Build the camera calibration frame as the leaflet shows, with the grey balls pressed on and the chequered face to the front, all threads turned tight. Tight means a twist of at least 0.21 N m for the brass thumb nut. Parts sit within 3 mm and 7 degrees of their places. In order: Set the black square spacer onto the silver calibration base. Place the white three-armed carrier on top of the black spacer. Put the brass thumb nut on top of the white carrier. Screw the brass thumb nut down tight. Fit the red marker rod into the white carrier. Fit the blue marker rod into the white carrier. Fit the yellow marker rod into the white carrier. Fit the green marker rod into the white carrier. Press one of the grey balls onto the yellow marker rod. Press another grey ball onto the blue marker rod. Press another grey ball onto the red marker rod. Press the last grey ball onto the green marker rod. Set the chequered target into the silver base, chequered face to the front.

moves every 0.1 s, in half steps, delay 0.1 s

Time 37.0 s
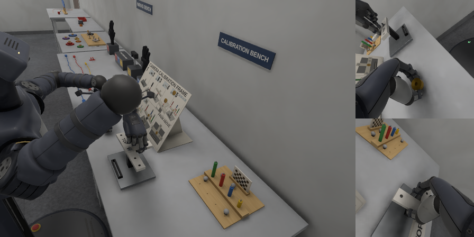C534 R474645416498600498552500415028t515524624i524567625m506567625r490543556l478542551e473563368 L426667470500600500449500586024t515475624i523435625m506436624r490460561l479460555e346633526

Rt504535486i498482494m499482492
R500502500t501514497i499493499m499493498 L499496498r500499497l500499498
Rt500499500i500501500m500501500 L499488498
Rt500498500i500502500m500502500 L501474498500496500500
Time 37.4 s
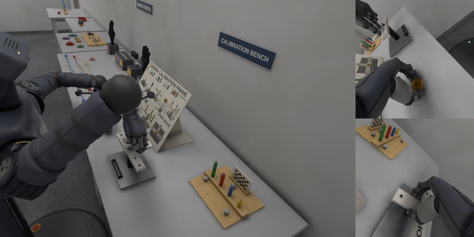C534 R474645416498600498552500415030t515523624i524568626m506568626r490543556l478542551e473563368 L426666470500600500449500586024t515475624i523435625m506436625r490459557l478459552e346633526

Rt500497500i500503500m500503500 L503462495500490500500r500499499l500499499
Rt500497500i500503500m500503500 L510448485500482500500e520484504
R499498498t500495500i500506500m500506500r500499502l500499501 L521436471500476500500t501488497i499508498m500504498r499499499l500499499e542482506
R501496498t500498500i500504500m500504500r500498506l501498505 L534432452500470500500t501486497m500505498r499499499
